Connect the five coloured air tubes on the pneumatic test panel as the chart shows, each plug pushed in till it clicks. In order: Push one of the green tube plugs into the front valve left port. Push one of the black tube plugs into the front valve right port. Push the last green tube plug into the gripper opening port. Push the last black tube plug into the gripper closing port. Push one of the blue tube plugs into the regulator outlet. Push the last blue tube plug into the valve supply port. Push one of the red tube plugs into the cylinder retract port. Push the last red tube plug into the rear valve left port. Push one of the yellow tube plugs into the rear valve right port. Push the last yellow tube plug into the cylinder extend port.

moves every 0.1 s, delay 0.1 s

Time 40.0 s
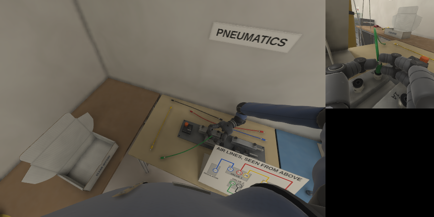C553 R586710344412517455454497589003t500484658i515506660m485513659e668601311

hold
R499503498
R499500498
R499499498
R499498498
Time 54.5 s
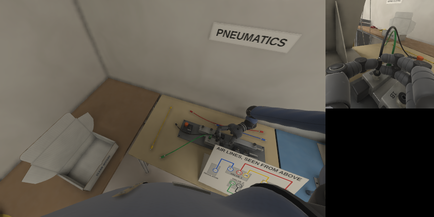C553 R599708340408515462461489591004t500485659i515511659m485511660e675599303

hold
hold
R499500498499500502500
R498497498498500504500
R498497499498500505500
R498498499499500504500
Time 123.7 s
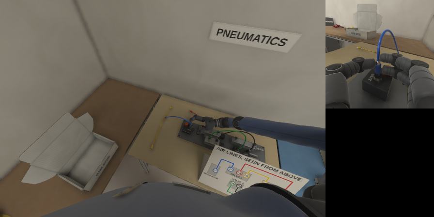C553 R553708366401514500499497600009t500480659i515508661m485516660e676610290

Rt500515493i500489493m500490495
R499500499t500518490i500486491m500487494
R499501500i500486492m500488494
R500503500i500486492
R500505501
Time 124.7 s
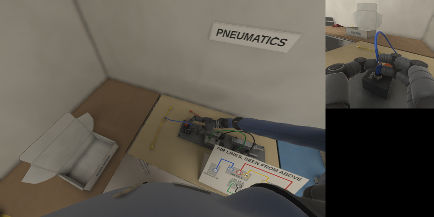C553 R553710367401514500499497600003t500484658i515506660m485513659e675611291

R499506499m500488494
hold
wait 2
R499503499
R499500499
R499499499
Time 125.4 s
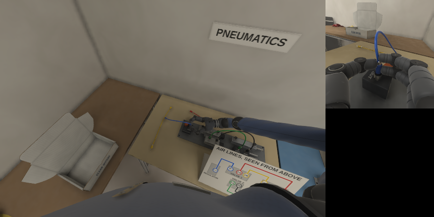C553 R553710367401514500499497600003t500484658i515506660m485513659e675611292

R499498499
hold
R498498499i500486492
R498498499501500500500
hold
hold
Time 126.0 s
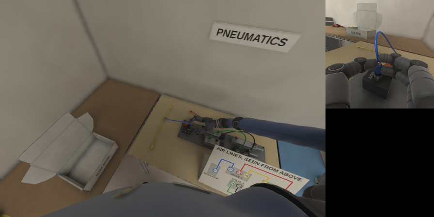C553 R553710366401514500499497600003t500484658i515506660m485513659e675611290

Ri500487492
Rt500510494i500494495m500493496
Rt500498500i500509499m500504499
Rt500490501i500511499m500512501
Rt500489501i500517500m500512501
Rt500490501i500515501m500509501
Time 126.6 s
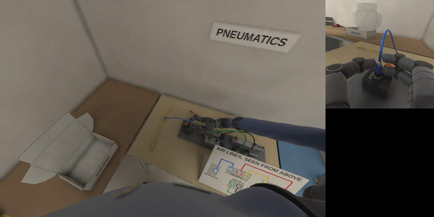C553 R552709366401514500499497600021t500476659i515518659m485522660e675611290

Rt500496500i500509501
Rt500499500i500502500m500501500
Rt500501500
Rt500501500
R501498499
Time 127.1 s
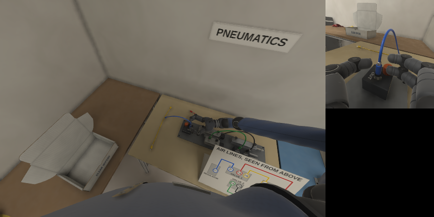C553 R553710366401514500499496600031t500473659i515526660m485526660e675611290

R511492500500497497500
R521485502500494493500
R521479505501491489500
R514476506502488485500e504463523
R505474507503485483500e497468530
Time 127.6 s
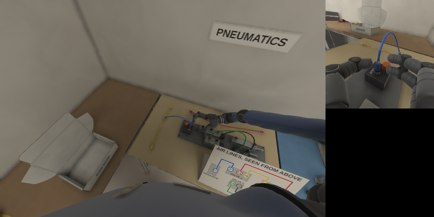C553 R560704367403525491490496599030t500473659i515526660m485526660e678602293

R498474507503484483500e492472533
R493474509504484483500e487472538
R486473510505483482500
R480472512506483481500
R472473515510483481500
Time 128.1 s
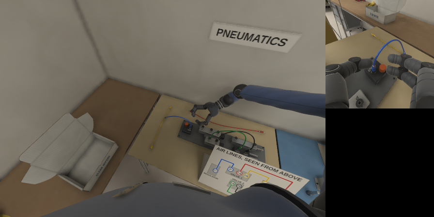C553 R557691372423556470461496592030t500473659i515526660m485526660e672583313

R466475516513483482500
R460477518517483483500e466469549
R457482518519483484500e463472547
R457488518519483486500e460475545
R459494517519483487500
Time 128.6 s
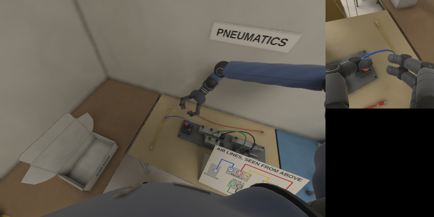C553 R540683381451582471434486573030t500473659i515526660m485526660e656569336

R463500516519483488500
R466506514519483489500
R470511513518481489500
R473515512516480488500e451490533
R475518511513479488500e446491533
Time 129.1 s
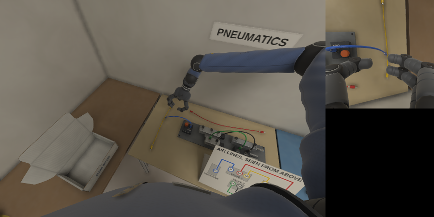C553 R524687390475596487411482541030t500473659i515526660m485526660e634562353

R476520511510477489500e445493530
R478522510506475491500
R480522510502474492500
R482520508499474493500
R483519507497474494500
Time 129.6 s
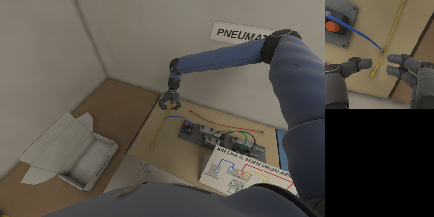C553 R515699396495599489400495496030t500473659i515526660m485526660e606560366

R485516506495474495500e443499516
R485514505493474495500e441500513
R485511504492474495500e437502512
R486511502491475495500
R487510501490476494500
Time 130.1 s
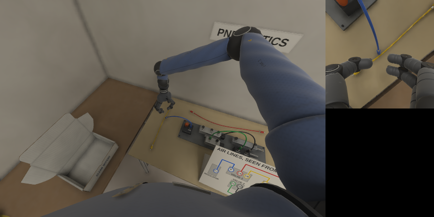C553 R509706398509597478410498456030t500473659i515526660m485526660e582561372

R488511499489476493500
R492515496490478492500
R497520492492481492500
R500516493495488494500
hold
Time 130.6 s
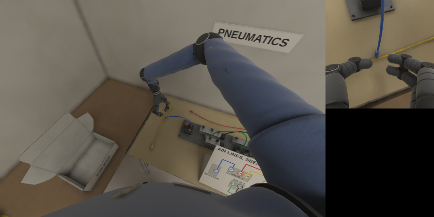C553 R507714396532589468434496425030t500473659i515526660m485526660e547567371

hold
R500499498
hold
hold
hold
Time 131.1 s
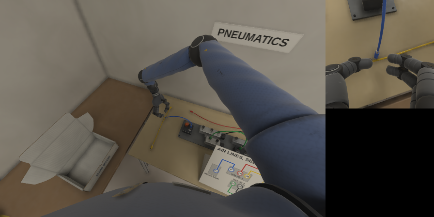C553 R506715396533589468434497425030t500473659i515526660m485526660e545568371

R499499498
hold
hold
hold
R502502500496507499500t500501500m500499500
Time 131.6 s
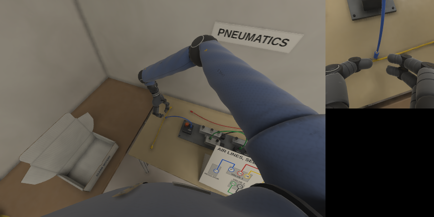C553 R506715396533589468434497425030t500473659i515526660m485526660e546568371

R506506501492515499500t500504498i500496499m500496499
R508509502490520499500t500502499i500498500m500498500
R508508501490520499500t500506497i500495498m500496498e482529492
R507508499491518499500t500501500i500499500m500499500e476525492
R506507499493515499500t500503499i500497499m500496499e476523492
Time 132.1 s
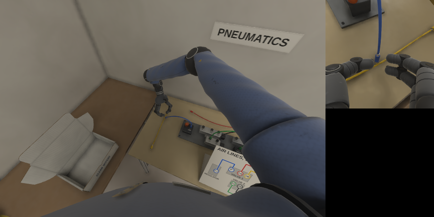C553 R510719397520582446414488450022t500478657i515522659m485522659e541579368

R506508497494512499500t500497502i500502501m500501501e479524490
R505508495496509499500m500502501e483522493
R504509493497506499500e489515493
R503509491i500501501e494509496
R502508490e499506498
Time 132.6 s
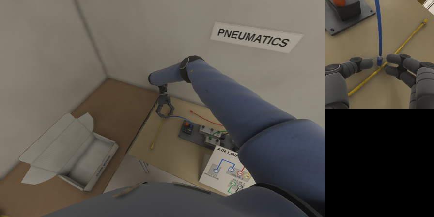C553 R512724395513577438408486464026t500475658i515523660m485523660e537586366

R502507490e502505499
R501504493e499504498
hold
hold
hold
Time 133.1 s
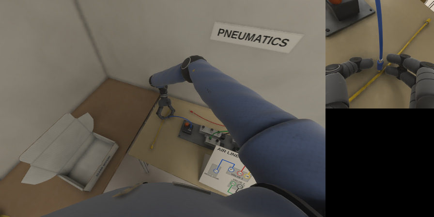C553 R512726393513577438408486464026t500475658i515524660m485523660e539586367

hold
hold
R501499497
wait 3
R499496496
R499495495
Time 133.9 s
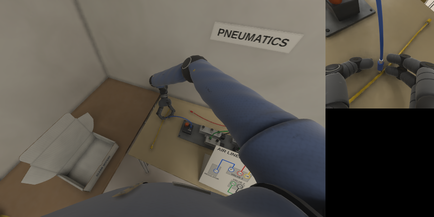C553 R513726393513577438408486464026t500475658i515524660m485523660e540586367

hold
hold
hold
hold
Rt500505500i500496500m500496500
Rt500506500i500495500m500495500
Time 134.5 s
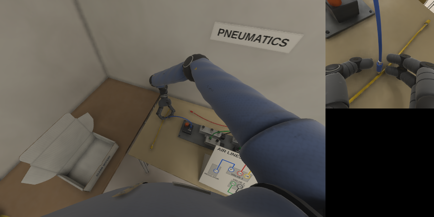C553 R513725392513577438408486464026t500475658i515524660m485523660e541585367

Ri500495500
Rt500503500i500495500m500495500
Rt500502500i500495500m500495500
Rt500503500i500495500m500495500
Rt500503500i500495500m500495500
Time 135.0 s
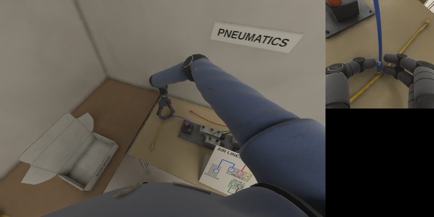C553 R513725392513577438408486464012t500482659i515516660m485516660e541585367

Rt500499500i500495500m500501500
Ri500495500m500501500
Ri500494500
Rt500504498i500498498m500496499
Rt500510495i500495496m500492497
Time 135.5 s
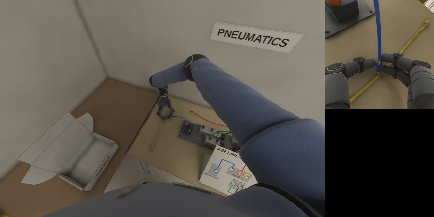C553 R513725392513577438408486464009t500481659i515509661m485515660e541585367

Rt500514493i500492494m500489495
hold
hold
hold
Rm500490495
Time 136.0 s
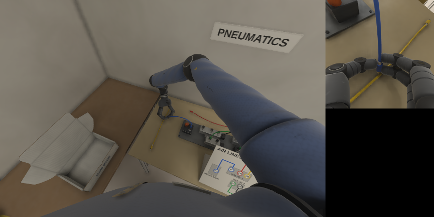C553 R513725392513577438408486464005t500484658i515510659m485513660e541585368

Rt500511494
hold
hold
R500497497
R500495497
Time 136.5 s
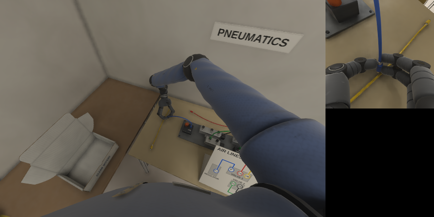C553 R513725392513577438408486464005t500484658i515510659m485513660e541585368

R501492497
R502490497
R503488497
R503487497
R504485497
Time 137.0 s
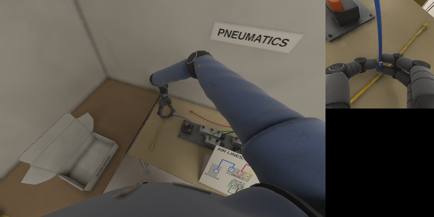C553 R514721391513578438408487464004t500484658i515510659m485513660e546580369

R503486497
R502490497
hold
hold
hold
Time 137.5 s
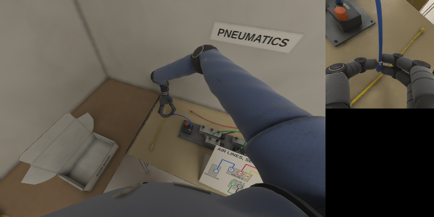C553 R515717391513577438408486464004t500484658i515510659m485513660e549577370

hold
R504494496501509500500e523495502
R508488493503517500500
R513484492503521501500t500512494i500490495m500489495
R512485491503522502500t500513493i500489494m500488494
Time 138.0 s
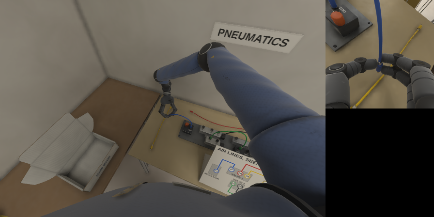C553 R517715389507579438404488474004t500484658i515510659m485513660e561574371

R511485492503524502500t500515491i500488493m500487493
R511484493502525502500t500516491i500487493m500486493
R513484493501526502500
R517485494500527503500e576509476
R520486496498527504500
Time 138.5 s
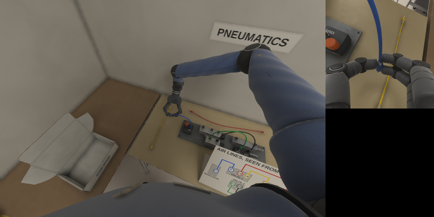C553 R521709386481581445402486514003t500485658i515510659m485513660e601574366

R521486498496527505500
R522488498495527506500
R524488499494527506500
R525489499494527507500
R527489500493527507500
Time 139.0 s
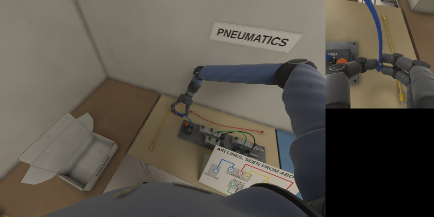C553 R532702385449575458423482562003t500485658i515510659m485513660e642583344

R531490499493527508500e554518449
R536491499493526509500e552515445
R540492498493526510500e550515441
R543492497493525511500
R545493495493523511500
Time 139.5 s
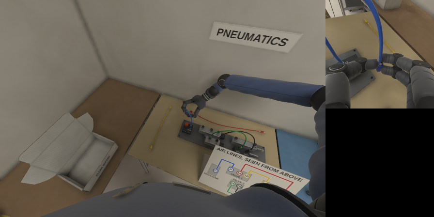C553 R547698386427564477458484589003t500485658i515510659m485513660e664589322

R547496489494518510500
R546498481495512509500
R543501473495505508500e520497467
R539504468496499507500
R530506466497495506500
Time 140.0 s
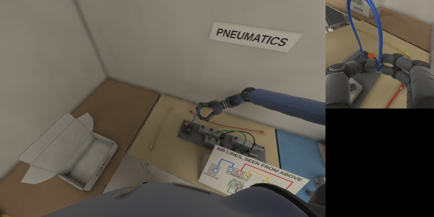C553 R571696379413549491485491598003t500485658i515510659m485513660e682590294

R520508466499494505500
R509511476499495504500
R504513487
R500509496
R498504498500499500500
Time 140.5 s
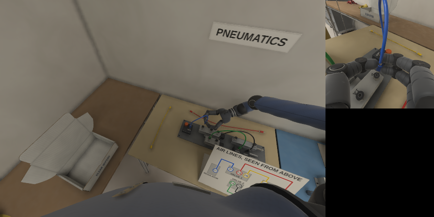C553 R579702367411543484479492597003t500486658i515510659m485513660e682591292

R498500499
hold
hold
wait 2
R498498500
hold
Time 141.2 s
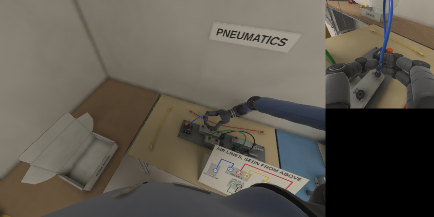C553 R579702367411543484478492597003t500486658i515510659m485513660e682592292

hold
hold
R499504498504498498500
R499509497508496496500
R497509498
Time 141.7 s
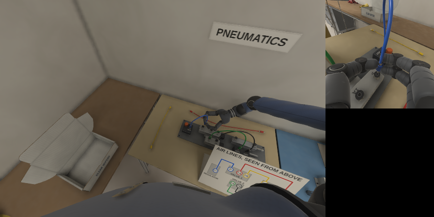C553 R579704367412545484476489597003t500486657i515509659m485513660e682591293

R496506499503499499500
R496505499t500513493i500492496
R498504499t500510495i500495498m500488495
R498502499
R498502499m500487494
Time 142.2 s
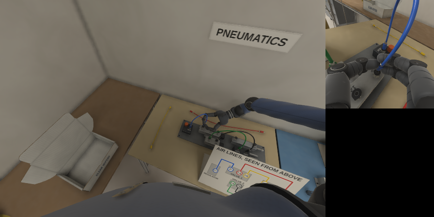C553 R578707366413547484475485596000t500487657i515504658m485514661e681593294

R498502499i500494496
R499503499
R499504498t500512493i500493495m500486493
R499505498t500514492i500493495m500484492
R499505498t500515491i500493495m500483492
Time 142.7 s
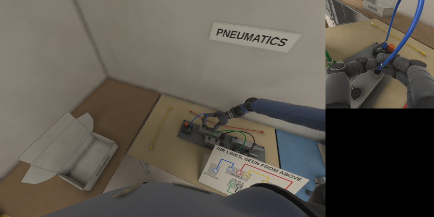C553 R578709367413547484475485596000t500487657i515502658m485514660e681593294

hold
Ri500494496
Ri500494496
hold
hold
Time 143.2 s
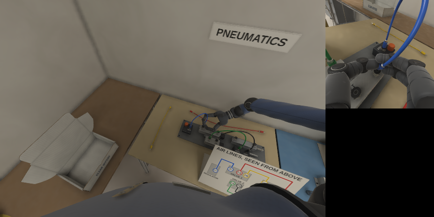C553 R578709367413547484475485596000t500488657i515500656m485514660e681594295

R498502497
R498498497
R498492498e501495501
R498487498
R498484499501500500500t500512493i500496498m500485494
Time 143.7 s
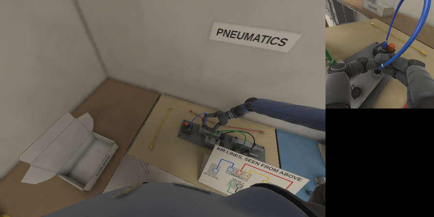C553 R578707366413547484475485596000t500488658i515500656m485514660e681592294

R499489499t500511494i500498498m500486494
hold
Ri500497498
hold
hold
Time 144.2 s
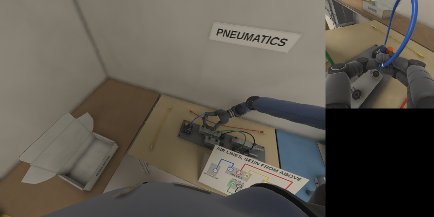C553 R578704367413547485475485596000t500488658i515501657m485514661e682591293

hold
hold
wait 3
R499499499501500499500
R497499498505498495500
R494499496510497491500
